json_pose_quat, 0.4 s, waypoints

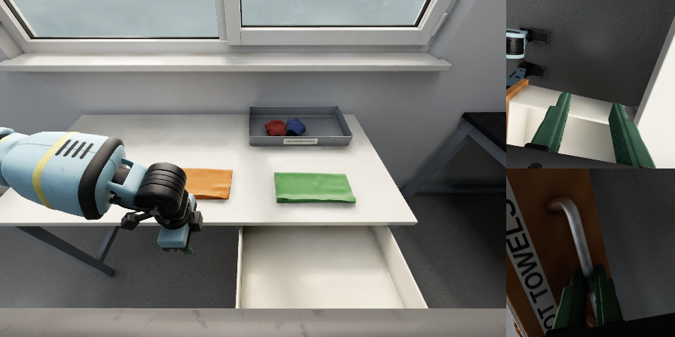R 152 -211 665, 81 0 -58, -58 0 -81, 10. L 358 157 892, -1 1 -100, 100 1 -1, 40. Base. Head 0 48. Camera 157 0 1379, 67 0 -74, 0 -100 0
{"right": {"position": [0.152, -0.211, 0.665], "rotation": [0.325, -0.629, 0.628, -0.324], "gripper": 0.010}, "left": {"position": [0.358, 0.157, 0.892], "rotation": [0.008, -0.704, -0.710, -0.002], "gripper": 0.040}, "base": [0.000, 0.000, 0.000], "head": [0.001, 0.837]}

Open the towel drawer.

{"right": {"position": [0.128, -0.211, 0.669], "rotation": [0.326, -0.626, 0.631, -0.322], "gripper": 0.000}, "head": [0.000, 0.836]}
